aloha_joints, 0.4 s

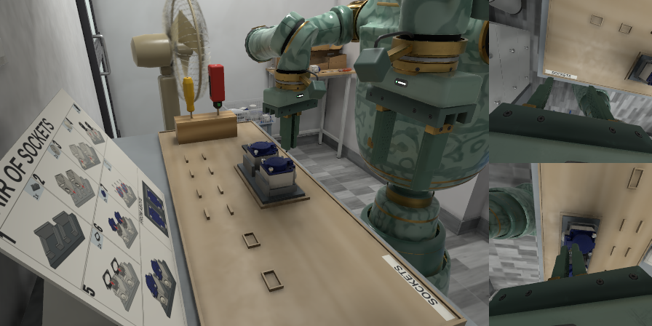R joints 88 4 -81 93 -142 123 115, 423 50 970, 0 -1 -100, 94 33 -1, 7. L joints 103 72 -82 118 142 -125 91, 409 340 1051, 0 -1 -100, 1 -100 1, 62. Torso joints 309. Base. Camera 699 623 1236, -26 -86 -44, -95 30 -2
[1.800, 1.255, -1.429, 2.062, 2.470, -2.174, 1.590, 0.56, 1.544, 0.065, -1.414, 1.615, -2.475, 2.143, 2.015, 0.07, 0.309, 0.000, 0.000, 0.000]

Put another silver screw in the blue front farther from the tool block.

[1.799, 1.256, -1.429, 2.062, 2.470, -2.173, 1.589, 0.56, 1.501, -0.003, -1.436, 1.539, -2.503, 2.091, 2.035, 0.00, 0.309, 0.000, 0.000, 0.000]
